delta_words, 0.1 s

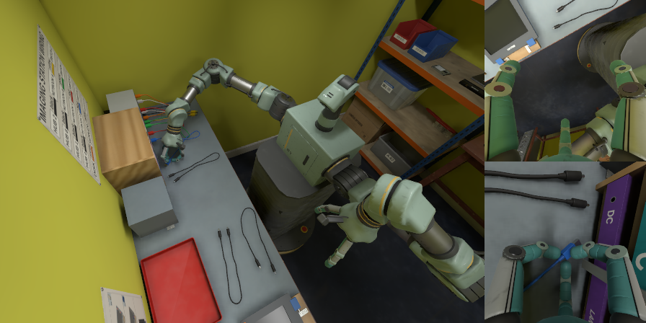R -274 907 602, -19 84 -51, -96 -27 -8, 18, tips 0 -17 132, 15 9 133, -15 9 133. L 316 588 174, 0 100 0, -50 0 87, 142, tips 0 82 147, 71 -41 147, -71 -41 147. Base. Camera 1714, 7 82 56, 100 -9 0

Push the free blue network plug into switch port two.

R down 4 tipaway 0 close 6t500504500i496498500m503497500 L left 1 tipaway 0 B500500500
